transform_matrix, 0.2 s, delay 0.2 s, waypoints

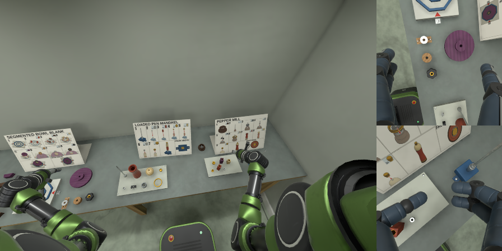R 501 -447 185, 41 -43 -81, -55 -82 16, 33, tips 0 -26 130, 12 25 131, -12 24 131. L 449 678 269, 15 34 -93, 97 -23 8, 126, tips 0 75 145, 12 -74 147, -12 -74 147. Base. Camera 109 -10 1037, 63 -10 -77, -15 -99 0
right matrix: 0.728 -0.551 0.408 0.501 -0.381 -0.820 -0.427 -0.447 0.570 0.156 -0.807 0.185; gripper: 0.033; thumb: 0.000 -0.026 0.130; index: 0.012 0.025 0.131; middle: -0.012 0.024 0.131
left matrix: 0.185 0.970 0.155 0.449 0.911 -0.229 0.343 0.678 0.369 0.077 -0.926 0.269; gripper: 0.126; thumb: 0.000 0.075 0.145; index: 0.012 -0.074 0.147; middle: -0.012 -0.074 0.147
base: 0.000 0.000 0.000

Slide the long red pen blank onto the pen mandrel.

right matrix: 0.600 -0.682 0.417 0.497 -0.530 -0.730 -0.431 -0.339 0.599 0.038 -0.800 0.132; index: 0.012 0.024 0.131; middle: -0.012 0.023 0.131
left matrix: 0.190 0.970 0.154 0.449 0.915 -0.232 0.332 0.677 0.357 0.078 -0.931 0.269
